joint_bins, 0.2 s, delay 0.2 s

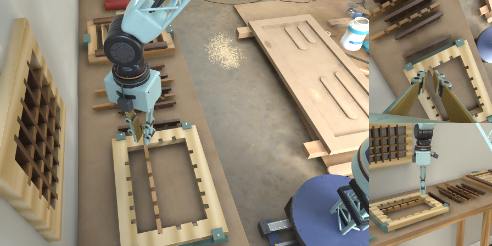R joints 13 50 91 1 40 -71, 865 -195 90, -1 1 -100, -84 54 1, 20. Torso joints 151. Camera 861 376 825, -14 -62 -77, -98 21 1

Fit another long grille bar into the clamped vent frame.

138 132 118 127 135 162 30 128
